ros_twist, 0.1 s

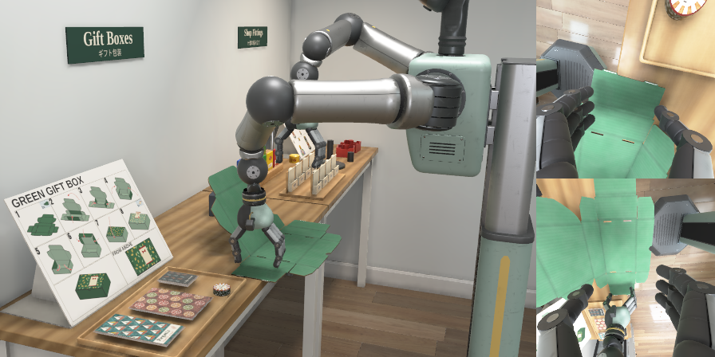R 436 -16 1041, 1 10 -99, -100 1 -1, 91, tips 0 -57 145, 23 51 146, 0 51 146, -23 51 147. L 477 197 823, -6 -1 -100, 99 13 -6, 87, tips 0 52 145, 23 -53 146, 0 -53 146, -23 -53 146. Base. Camera -15 1545 1408, 32 -91 -25, -94 -33 2

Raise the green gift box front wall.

right_twist: {linear: {x: -0.076, y: -0.064, z: -0.105}, angular: {x: -0.02, y: -0.14, z: 0.00}}
right_gripper: {position: 0.087}
right_thumb: {thumb_x: 0.000, thumb_y: 0.014, thumb_z: 0.000}
right_index: {index_x: 0.000, index_y: 0.000, index_z: 0.000}
right_middle: {middle_x: 0.000, middle_y: 0.000, middle_z: 0.000}
right_ring: {ring_x: 0.000, ring_y: 0.000, ring_z: 0.000}
left_twist: {linear: {x: 0.012, y: -0.081, z: 0.095}, angular: {x: -0.03, y: -0.09, z: 1.05}}
left_gripper: {position: 0.108}
left_thumb: {thumb_x: 0.000, thumb_y: 0.010, thumb_z: 0.007}
left_index: {index_x: 0.000, index_y: -0.031, index_z: 0.001}
left_middle: {middle_x: 0.000, middle_y: -0.035, middle_z: 0.001}
left_ring: {ring_x: 0.000, ring_y: -0.035, ring_z: 0.001}
cmd_vel: {linear: {x: 0.000, y: 0.000}, angular: {z: 0.00}}
